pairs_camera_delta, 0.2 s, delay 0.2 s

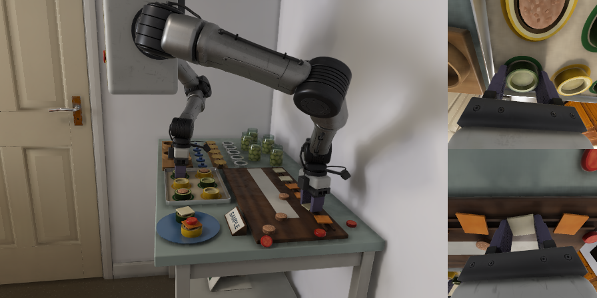R 271 170 1062, -3 96 29, 35 28 -89, 43. L -168 87 1306, -9 96 28, 16 29 -94, 54. Base. Camera 495, 4 -96 -29

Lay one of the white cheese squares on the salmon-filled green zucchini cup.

R: position x=+0 y=+0 z=+0 grip=-4 | L: position x=+0 y=+0 z=+0 grip=+11
